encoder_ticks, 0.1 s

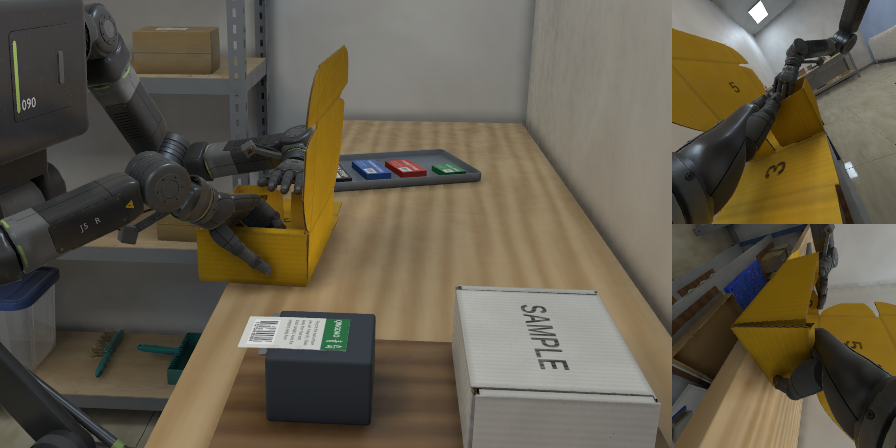R joints 37 39 -47 113 57 -49 -59, 482 -69 854, 66 11 -75, -11 99 5, 12, tips 15 31 124, 21 57 124, 4 59 124, -13 58 121, -28 58 110. L joints 13 30 0 94 102 -81 -67, 413 184 834, 5 -62 -78, -25 75 -61, 28, tips 49 -106 74, 27 -144 97, 4 -153 102, -18 -145 97, -40 -123 85. Torso joints 271. Base. Camera 890 -1153 1302, -25 91 -32, 96 27 1
2473,2493,1517,3333,2695,1486,1379,12,15,31,124,21,57,124,4,59,124,-13,58,121,-28,58,110,2195,2388,2045,3113,3214,1128,1282,28,49,-106,74,27,-144,97,4,-153,102,-18,-145,97,-40,-123,85,271,0,0,2048

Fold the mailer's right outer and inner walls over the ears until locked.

2464,2496,1514,3323,2700,1504,1359,0,15,35,123,21,55,124,4,59,124,-13,57,122,-28,58,110,2197,2388,2041,3108,3209,1128,1290,29,49,-105,75,27,-143,97,5,-153,102,-18,-145,97,-42,-120,88,270,0,0,2048
